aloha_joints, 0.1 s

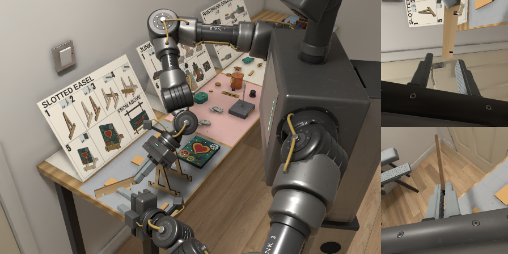R joints 95 5 -123 121 -20 -58 -33, 477 84 1006, 59 57 -57, 57 -79 -21, 5. L joints 44 64 -86 130 18 -22 131, 494 191 1028, 73 -64 -24, -2 33 -95, 39. Torso joints 806. Base. Camera 276 853 1791, 6 -79 -61, -100 -9 3
[0.775, 1.121, -1.498, 2.269, 0.318, -0.384, 2.280, 0.35, 1.658, 0.085, -2.145, 2.104, -0.358, -1.020, -0.573, 0.05, 0.806, 0.000, 0.000, 0.000]

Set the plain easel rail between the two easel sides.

[0.820, 1.120, -1.480, 2.294, 0.248, -0.388, 2.171, 0.35, 1.625, 0.334, -2.182, 2.150, -0.082, -0.849, -1.048, 0.00, 0.805, 0.000, 0.000, 0.000]
